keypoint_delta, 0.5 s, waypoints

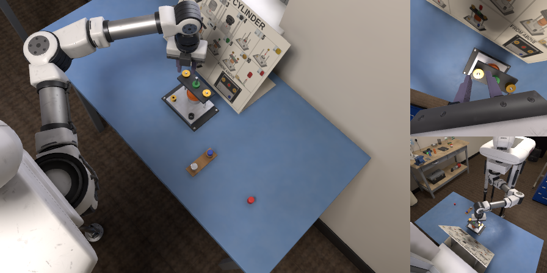R 10 872 595, 1 100 0, 99 -1 -12, 32. Base. Camera 1021, 7 92 39, 100 -8 0

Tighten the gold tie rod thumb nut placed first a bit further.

R525465470511500462489500538 B500500500
